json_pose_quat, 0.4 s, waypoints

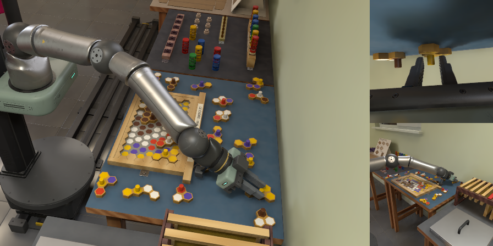R 859 -378 27, 85 -11 -51, 13 99 0, 26. Base. Camera 700 -995 779, -7 74 -67, 99 14 6
{"arm": {"position": [0.859, -0.378, 0.027], "rotation": [0.492, 0.055, 0.868, -0.031], "gripper": 0.026}, "base": [0.000, 0.000, 0.000]}

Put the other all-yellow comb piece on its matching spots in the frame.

{"arm": {"position": [0.859, -0.378, 0.031], "gripper": 0.000}}
